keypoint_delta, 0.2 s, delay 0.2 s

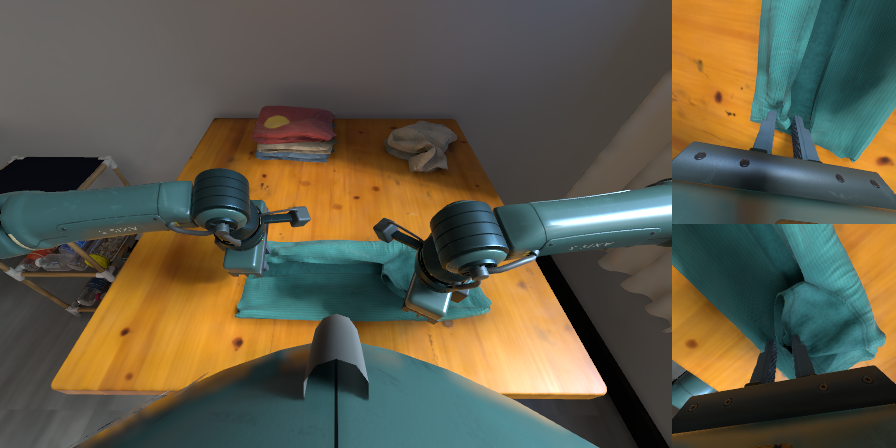R 133 425 221, 0 98 20, 43 -18 89, 22. L -136 427 300, 0 96 28, 0 28 -96, 22. Base. Head 0 48. Camera 1207, 0 74 67, 100 0 0

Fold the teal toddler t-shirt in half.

R485498496498499461503512460 L499497503501499442502519446 B500500500
